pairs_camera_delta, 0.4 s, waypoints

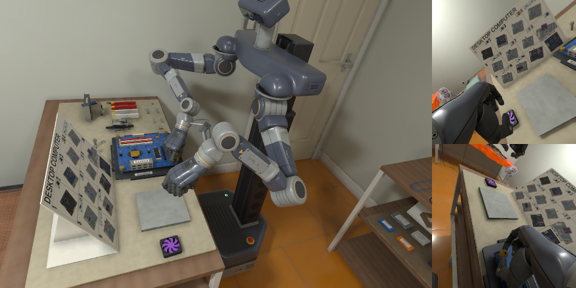R -173 71 1145, -14 81 56, -42 47 -78, 4, tips 18 33 106, 19 59 109, 7 45 63, -10 43 56, -22 42 51. L -112 149 827, -14 80 58, 93 -10 36, 10, tips 18 -29 107, 17 -64 108, 6 -44 74, -10 -40 66, -22 -39 59. Base. Camera 797, 14 -80 -58

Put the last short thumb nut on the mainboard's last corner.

R: position x=-1 y=+8 z=+6 grip=-4 thumb thumb_x=+0 thumb_y=+4 thumb_z=-2 index index_x=+0 index_y=-7 index_z=-4 middle middle_x=+0 middle_y=+0 middle_z=+0 ring ring_x=+0 ring_y=+0 ring_z=+0 little little_x=+0 little_y=+0 little_z=+0 | L: position x=+0 y=+0 z=+1 rotation rx=-0.1 ry=+0.0 rz=+0.0 grip=+1 thumb thumb_x=+0 thumb_y=+0 thumb_z=+0 index index_x=+0 index_y=+0 index_z=+0 middle middle_x=+0 middle_y=+0 middle_z=+0 ring ring_x=+0 ring_y=-1 ring_z=-1 little little_x=+0 little_y=+0 little_z=+0 | base forward=+0 left=+0 turn_left=+0.0
